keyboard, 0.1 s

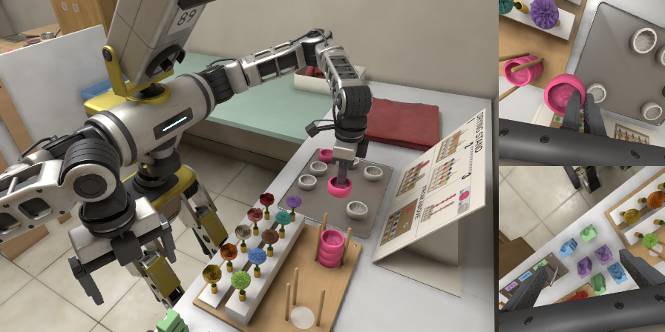R -199 441 313, 0 100 0, 80 0 60, 110. L 210 521 637, 0 100 0, 39 0 92, 8. Base. Camera 1489, -2 60 80, 100 4 0

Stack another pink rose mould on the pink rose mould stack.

L> a6 r4 s21 e1 x3
